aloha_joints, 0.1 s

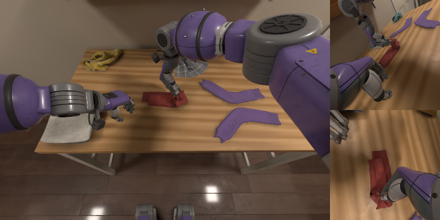R joints 109 6 -108 52 97 -78 4, 531 -43 859, -51 -46 -73, 54 49 -68, 0, tips 13 41 125, 18 50 125, 5 51 127, -13 47 122. L joints 108 64 -113 128 37 -41 52, 420 150 862, 1 -1 -100, -82 57 -1, 32, tips 15 -23 124, 21 -70 125, 4 -70 125, -13 -70 121. Torso joints 438. Base. Head 0 57. Camera 154 0 1307, 54 0 -84, 0 -100 0
[1.877, 1.116, -1.972, 2.235, 0.645, -0.716, 0.914, 0.33, 0.015, -0.023, 0.124, 0.021, -0.070, 0.125, 0.004, -0.070, 0.125, -0.013, -0.070, 0.121, 1.908, 0.097, -1.888, 0.913, 1.701, -1.357, 0.074, 0.00, 0.013, 0.041, 0.125, 0.018, 0.050, 0.125, 0.005, 0.051, 0.127, -0.013, 0.047, 0.122, 0.438, 0.000, 0.000, 0.000, -0.001, 0.999]

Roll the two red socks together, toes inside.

[1.877, 1.117, -1.972, 2.234, 0.645, -0.715, 0.914, 0.33, 0.015, -0.024, 0.124, 0.021, -0.070, 0.125, 0.004, -0.070, 0.125, -0.013, -0.070, 0.121, 1.899, 0.069, -1.882, 0.879, 1.692, -1.351, 0.011, 0.00, 0.018, 0.066, 0.115, 0.019, 0.036, 0.119, 0.005, 0.042, 0.122, -0.013, 0.047, 0.122, 0.438, 0.000, 0.000, 0.000, -0.002, 0.998]
